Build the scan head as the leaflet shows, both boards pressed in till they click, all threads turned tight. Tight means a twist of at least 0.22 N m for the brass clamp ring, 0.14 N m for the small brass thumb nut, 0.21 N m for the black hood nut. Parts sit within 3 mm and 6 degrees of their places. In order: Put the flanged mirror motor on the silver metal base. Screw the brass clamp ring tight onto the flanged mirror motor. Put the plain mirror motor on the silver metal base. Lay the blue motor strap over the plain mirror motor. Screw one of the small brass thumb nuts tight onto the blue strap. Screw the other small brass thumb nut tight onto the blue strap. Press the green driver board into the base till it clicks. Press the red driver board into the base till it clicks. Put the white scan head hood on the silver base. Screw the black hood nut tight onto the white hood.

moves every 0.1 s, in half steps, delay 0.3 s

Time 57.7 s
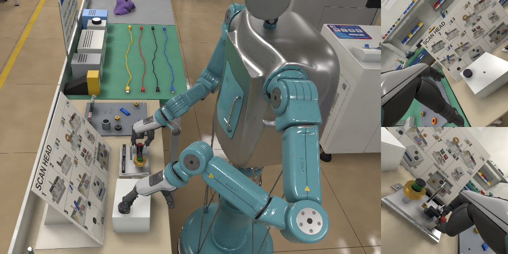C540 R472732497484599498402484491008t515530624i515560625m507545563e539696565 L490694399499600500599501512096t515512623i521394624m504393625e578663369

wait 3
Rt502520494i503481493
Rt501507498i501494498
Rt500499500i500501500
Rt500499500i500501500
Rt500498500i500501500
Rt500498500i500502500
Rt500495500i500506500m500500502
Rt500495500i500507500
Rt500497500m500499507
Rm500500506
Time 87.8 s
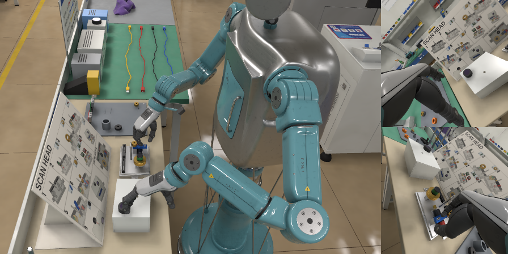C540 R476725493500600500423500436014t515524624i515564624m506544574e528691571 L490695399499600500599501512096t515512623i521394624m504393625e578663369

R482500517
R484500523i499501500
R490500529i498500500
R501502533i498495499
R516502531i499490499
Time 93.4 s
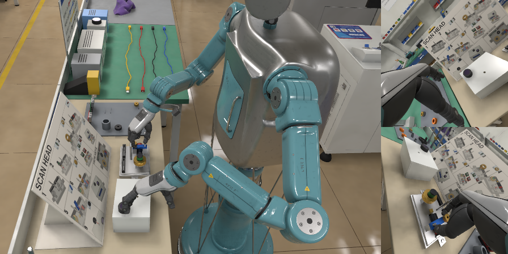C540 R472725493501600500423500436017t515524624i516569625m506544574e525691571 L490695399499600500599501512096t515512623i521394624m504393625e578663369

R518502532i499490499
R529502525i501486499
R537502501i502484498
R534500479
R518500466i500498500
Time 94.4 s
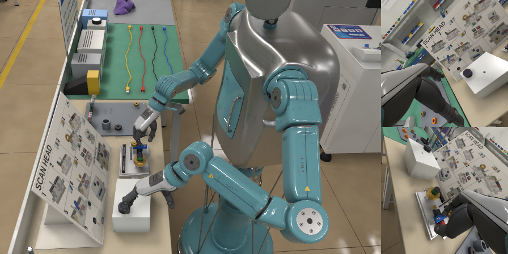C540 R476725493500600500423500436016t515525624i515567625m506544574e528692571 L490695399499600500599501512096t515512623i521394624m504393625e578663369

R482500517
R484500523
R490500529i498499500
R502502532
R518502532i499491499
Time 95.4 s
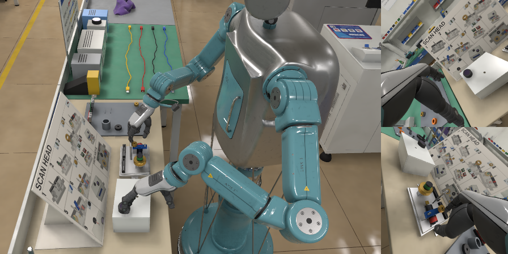C540 R473724500500600500422500437019t515524624i514572626m506544574e529690577 L489695400499600500599501512096t515512623i521394624m504393625e578663369

R486500473i500504501
R479500485i500503500
R475498499
R479500511
R484500518
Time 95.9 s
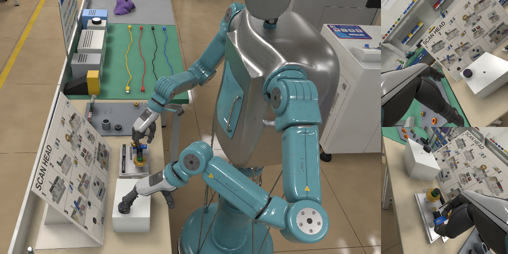C540 R475725492500600500423500436016t515525624i515568625m506544574e527692570 L490694399499600500599501512096t515512623i521394624m504393625e578663369

R484500523
R490502529i498499500
R498502534
R513502536i498491499
R525500529i500486499
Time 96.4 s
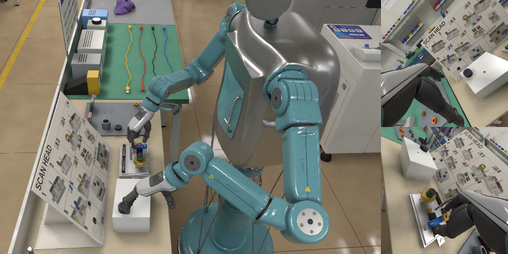C540 R471724494501600499424500435019t515524624i517574626m506544574e526690572 L490695399499600500599501512096t515512623i521394624m504393625e578663369

R517486506501502498500i501484498
R499470483500506500500i501489498
R474476466500510500500i500498500
R464492455500512500500i500503501
R476500467500510500500
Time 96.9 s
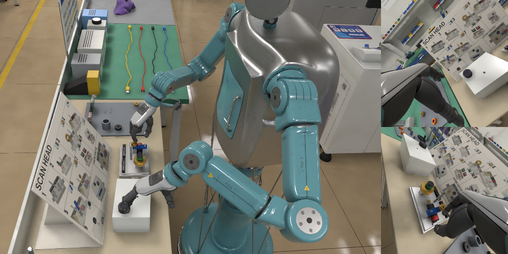C540 R473722499500600500422500437016t515524624i515567625m506543574e527690575 L490694399499600500599501512096t515512623i521394624m504393625e578663369

Ri500502500
hold
Ri500501500
hold
hold
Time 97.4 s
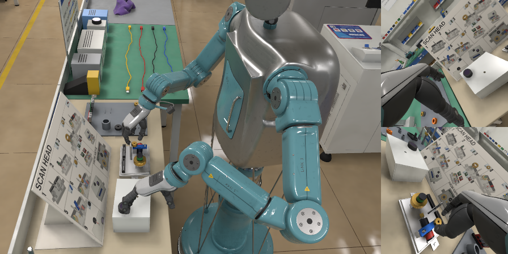C540 R468720492500600500418500443016t515525624i515569625m506544574e523691567 L490694399499600500599501512096t515512623i521394624m504393625e578663369

Rt500498500i500502500
Rt500491502i501511502m500501512
Rt500478502i502523502m499509532
Rt500470500i505528500m498538546
Rt500473497i507523497m500558536
Ri506514497m502547516
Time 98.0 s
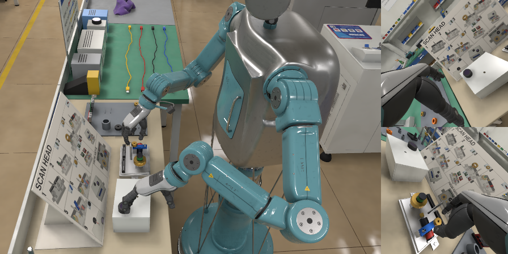C540 R468720492500600500418500443033t515514626i516582628m506544590e523691567 L490695399499600500599501512096t515512623i521394624m504393625e578663369

Rm502528502
hold
Rm500505500
hold
hold
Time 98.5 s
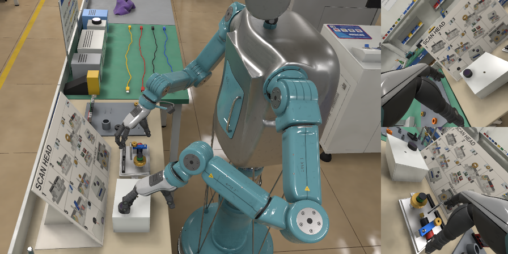C540 R468720492500600500418500443096t515488623i523605625m506605625e523691567 L490695399499600500599501512096t515512623i521394624m504393625e578663369

hold
R498500499t500510502i500495501m500495500
R498500499500498500500
Rt500508501i500496500m500495500
Rt500504500i501501499m500495500
Rt500503500m500495500
Rt500503500i501504498m500495500
Rt500504500i500504498m500495500
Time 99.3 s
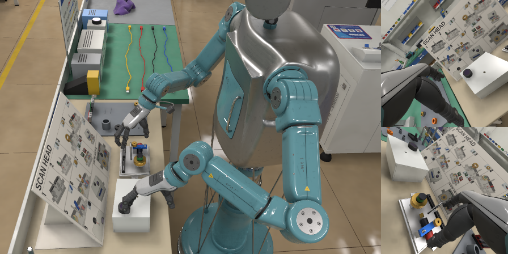C540 R467720492500600500418500443085t515498625i523596627m506601625e523691567 L490695399499600500599501512096t515512623i521394624m504393625e578663369

Ri500505498m500495500
Rt500503500i500509498m500495500
Rt500503500m500495500
Rt500503500m500495500
Rt500503500m500495500
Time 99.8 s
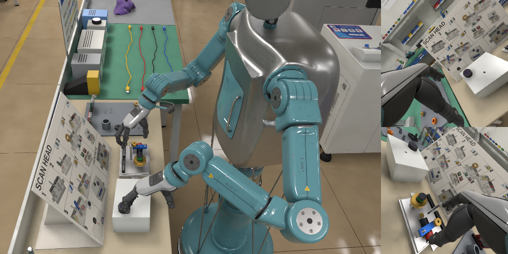C540 R467720492500600500418500443076t515503625i523596627m506592625e523691567 L490695399499600500599501512096t515512623i521394624m504393625e578663369

Rt500503500m500495500
R500502500t500503500m500495500
R500506500t500503500m500495500
R500510500t500503500m500495500
R500510500t500503500m500495500
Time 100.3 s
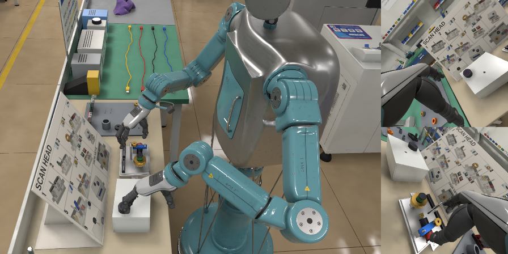C540 R467720492500600500418500443071t515507625i524602626m506585625e523691567 L490695399499600500599501512096t515512623i521394624m504393625e578663369

R500510500t500503500m500495500
R500510500t500503500m500495500
R500510500t500503500m500495500
R500508500t500503500m500495500
R500508500t500503500m500495500
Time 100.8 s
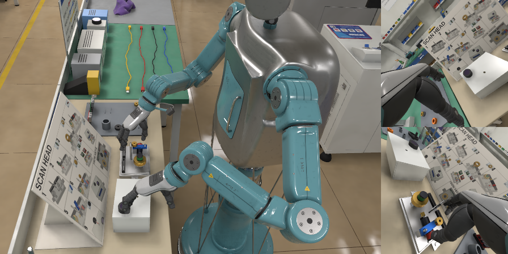C540 R467723492500600500418500443063t515511625i524602626m506577625e524691567 L490695399499600500599501512096t515512623i521394624m504393625e578663369

R500506500m500495500
Rt500503500m500495500
Rt500503500m500495500
Rm500495500
Rt500503500m500495500
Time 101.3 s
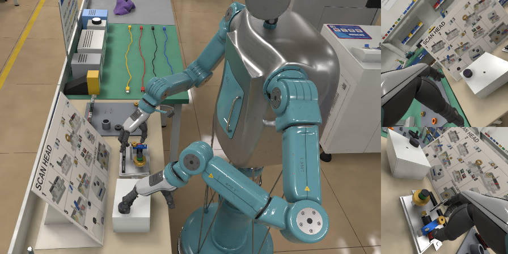C540 R467725492500600500418500443056t515515625i524602626m506569625e525691567 L490695399499600500599501512096t515512623i521394624m504393625e578663369

Rt500503500m500495500
Rt500503500m500495500
Rt500503500m500495500
Rt500504500m500499500
hold
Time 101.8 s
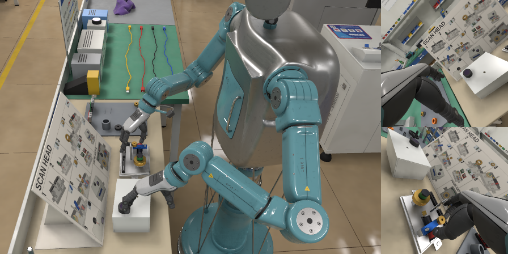C540 R467725492500600500418500443047t515519625i524602626m506561626e525691567 L490695399499600500599501512096t515512623i521394624m504393625e578663369

Rt500504499
Rt500504499
Rt500504500
Rt500502500
Rt500502500
R500500500500504500500t500502500
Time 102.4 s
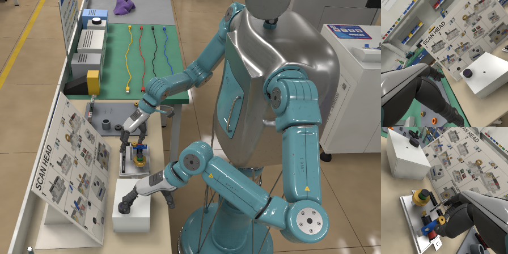C540 R467725492500600500418500443040t515527624i524602626m506560626e525691567 L490695399499600500599501512096t515512623i521394624m504393625e578663369

R500500500500524500500t500502500
R500500500500544500500t500502500e519514465
R500500500500554500500t500502500
R500500500502558501500e513508456
R500500500502558501500t500498500m500498499e502502459
R498500499500556500500t501510497i500495501m500493497
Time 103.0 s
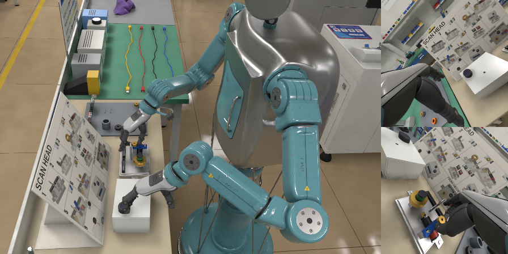C540 R467725492500600500408500461037t515529624i524602626m506560626e528694561 L490695399499600500599501512096t515512623i521394624m504393625e578663369

R500500500500556500500t502523492i500488503m500487494
R501500498500552500500t503532487i499484503m499484492
R499498497500534500500t504529487
Rt504527488i499493500m499483491
Ri500497500
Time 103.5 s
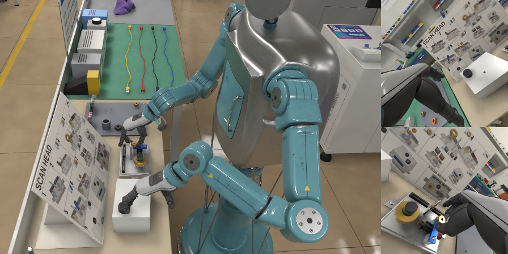C540 R467725493500600500401500513028t515532623i523592628m507559625e531695548 L490695399499600500599501512096t515512623i521394624m504393625e578663370

Rt503525489i500498500m499489495
R499500497500500500500
Rt506524489i500498499m499493497
Ri500498499m500494497
Rt505521490i500498499
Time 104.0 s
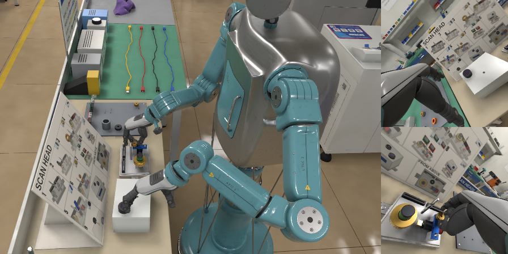C540 R469726493501600500403501524010t512540621i523582629m505546620e532695547 L490694400499600500599501512096t515512623i521394624m504393625e578663370

R489498498i500498499m500493497
R498500499500500500500t505522489
Rt505528488i500491497m500487496
Rt504529487m497487495
hold
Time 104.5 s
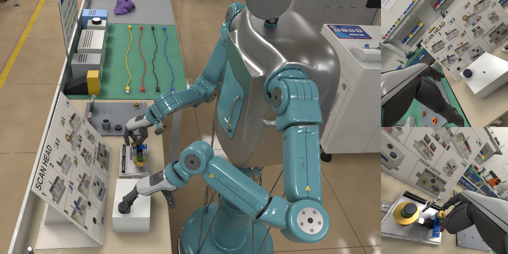C540 R470726494502600501403502524003t515543621i522578627m505545621e533695547 L490694399499600500599501512096t515512623i521394624m504393625e578663369

Rt504529484i500495498
hold
Rm497493495
Ri500493499
Rt504523487i500494499m497496497
